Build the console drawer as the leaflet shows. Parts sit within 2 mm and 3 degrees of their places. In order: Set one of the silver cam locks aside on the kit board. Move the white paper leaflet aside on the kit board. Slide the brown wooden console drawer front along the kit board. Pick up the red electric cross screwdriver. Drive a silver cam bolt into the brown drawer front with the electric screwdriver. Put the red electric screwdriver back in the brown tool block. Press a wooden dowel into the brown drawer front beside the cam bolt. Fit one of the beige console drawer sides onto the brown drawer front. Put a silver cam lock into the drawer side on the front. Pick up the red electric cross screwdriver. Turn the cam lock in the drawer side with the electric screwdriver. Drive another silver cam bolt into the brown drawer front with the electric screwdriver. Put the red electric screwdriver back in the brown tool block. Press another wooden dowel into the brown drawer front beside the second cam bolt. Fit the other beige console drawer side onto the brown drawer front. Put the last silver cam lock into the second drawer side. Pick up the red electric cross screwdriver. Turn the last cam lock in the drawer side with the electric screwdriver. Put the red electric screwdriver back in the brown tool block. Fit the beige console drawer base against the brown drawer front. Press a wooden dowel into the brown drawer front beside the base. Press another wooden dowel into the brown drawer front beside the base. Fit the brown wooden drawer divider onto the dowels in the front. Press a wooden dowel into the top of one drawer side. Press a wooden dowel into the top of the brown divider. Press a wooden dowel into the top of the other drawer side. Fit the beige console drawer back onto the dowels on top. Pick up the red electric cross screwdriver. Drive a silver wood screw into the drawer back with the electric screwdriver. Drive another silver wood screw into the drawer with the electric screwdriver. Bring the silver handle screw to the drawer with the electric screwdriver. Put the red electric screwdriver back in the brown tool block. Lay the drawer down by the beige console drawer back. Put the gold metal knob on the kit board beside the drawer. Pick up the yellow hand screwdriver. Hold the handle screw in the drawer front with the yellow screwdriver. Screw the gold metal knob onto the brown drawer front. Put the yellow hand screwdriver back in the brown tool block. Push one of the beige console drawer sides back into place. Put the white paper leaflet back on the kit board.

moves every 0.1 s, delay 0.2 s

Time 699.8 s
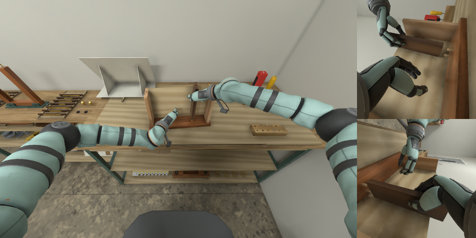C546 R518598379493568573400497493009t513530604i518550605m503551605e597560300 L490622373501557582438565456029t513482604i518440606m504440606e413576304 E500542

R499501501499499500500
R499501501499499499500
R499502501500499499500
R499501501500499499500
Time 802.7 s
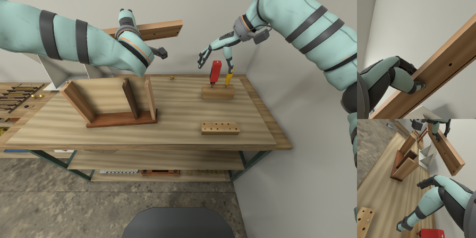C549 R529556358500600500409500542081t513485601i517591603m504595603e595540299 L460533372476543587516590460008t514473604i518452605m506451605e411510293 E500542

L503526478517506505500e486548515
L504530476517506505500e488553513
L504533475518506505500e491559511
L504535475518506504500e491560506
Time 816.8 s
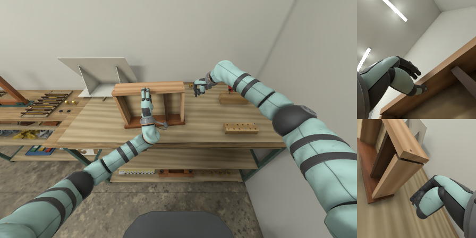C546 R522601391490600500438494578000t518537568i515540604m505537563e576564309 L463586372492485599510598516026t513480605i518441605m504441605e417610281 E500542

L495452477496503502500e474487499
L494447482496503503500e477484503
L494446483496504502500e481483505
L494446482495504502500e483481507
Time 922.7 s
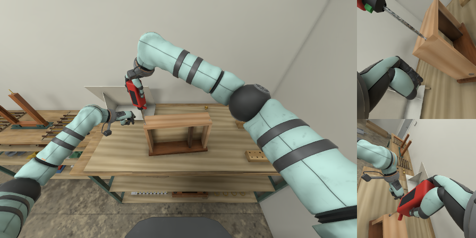C543 R456567358491600497423495563034t501516603i520560605m504564606e541547316 L436618371509595529426526438000t518463568i515460605m505463563e389596279 E500542

Rt516547477i495473488
hold
R501508501
hold
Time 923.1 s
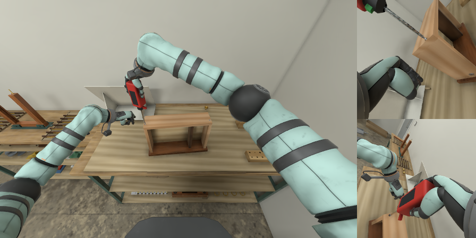C543 R456567359491600497423495563033t501516603i521560605m505564606e541547316 L436618370509595529426526438000t518463568i515460605m505463563e389596279 E500542

hold
R501508500
hold
R501508501
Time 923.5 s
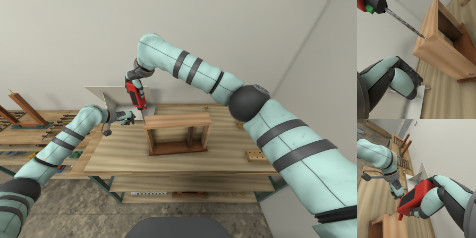C543 R456567359491600497423495563034t501516603i520560605m505564606e541547316 L436618370509595529426526438000t518463568i515460605m505463563e389596279 E500542

hold
hold
R502508501
hold
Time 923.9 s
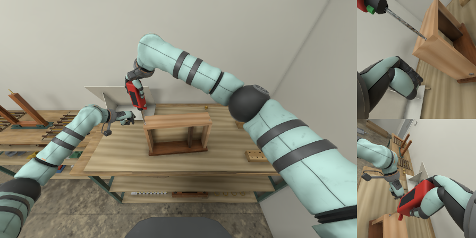C543 R455568358491600497423495563033t501516603i520560605m505564606e541547316 L436618371509595529426526438000t518463568i515460605m505463563e389596279 E500542

R501508501
R501508501
hold
R501508501
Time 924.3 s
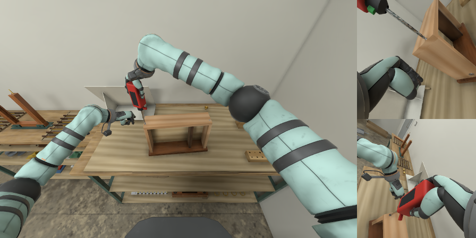C543 R456568359491600497422495563033t501516603i520560605m505564606e541547316 L436618371509595529426526438000t518463568i515460605m505463563e389596279 E500542

hold
R502508501
hold
R501508501
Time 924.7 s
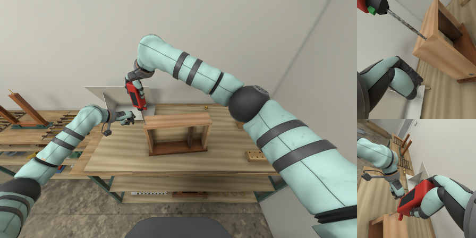C543 R455568359491600497422495563033t501516603i520560605m505564606e541547316 L436618371509595529426526438000t518463568i515460605m505463563e389596279 E500542

R501508501
hold
R501508501
R501509501
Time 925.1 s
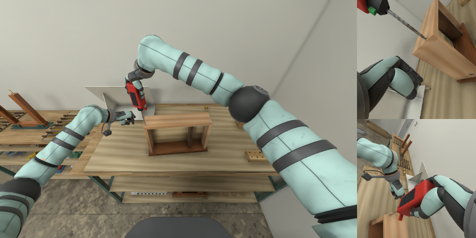C543 R455568359491600497422495563033t500516603i520560605m505564606e541548316 L436618371509595529426526438000t518463568i515460605m505463563e389596279 E500542

hold
hold
hold
hold
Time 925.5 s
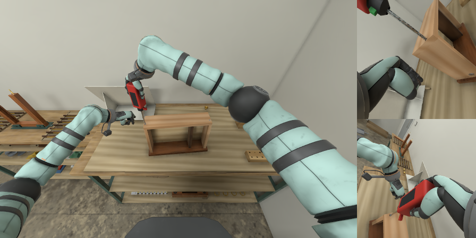C543 R455568359491600497422495563033t500516603i520560605m505564606e541548316 L436618371509595529426526438000t518463568i515460605m505463563e389596279 E500542

hold
R502508501
hold
hold
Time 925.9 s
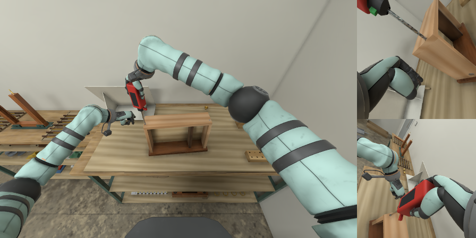C543 R455569359491600497422495563033t500516603i520560605m505564606e541548316 L436618371509595529426526438000t518463568i515460605m505463563e389597279 E500542

R501508501
R501509501
hold
hold
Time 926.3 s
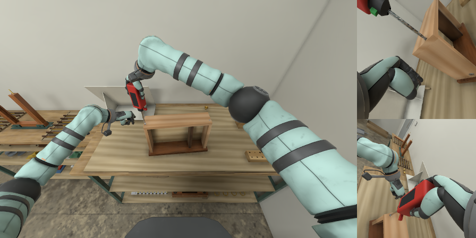C543 R455569358491600497422495563033t500516603i520560605m505564606e541548316 L436618371509595529426526438000t518463568i515460605m505463563e389596279 E500542

hold
hold
hold
hold
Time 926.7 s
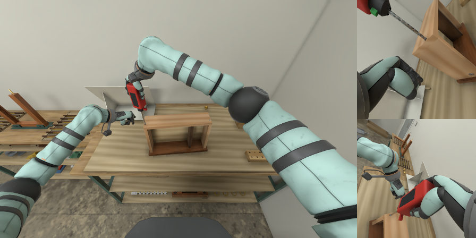C543 R455569359491600497422495563033t500516603i520560605m505564606e541548316 L436618371509595529426526438000t518463568i515460605m505463563e389597279 E500542

hold
hold
R502508501
hold
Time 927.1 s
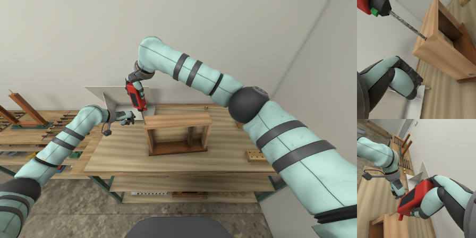C543 R455569359491600497422495563033t500516603i520560605m505564606e541548316 L436618371509595529426526438000t518463568i515460605m505463563e389596279 E500542

hold
hold
hold
hold
